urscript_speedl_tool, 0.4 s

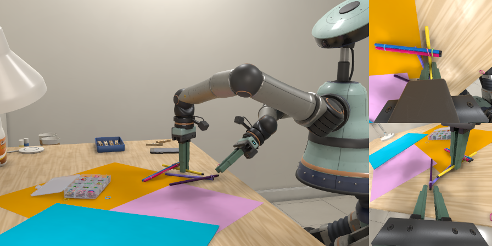R 119 382 1331, -71 54 -45, -34 30 89, 16. L 1 392 1368, 0 100 0, 59 0 81, 7. Camera 417, 0 17 98, 100 0 0

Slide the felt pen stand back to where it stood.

speedl(in_tool([0.000, 0.000, 0.000, 0.00, 0.00, 0.00]), a=5) # right
rq_move(204) # right
speedl(in_tool([0.000, 0.000, 0.000, 0.00, 0.00, 0.00]), a=5) # left
rq_move(255) # left
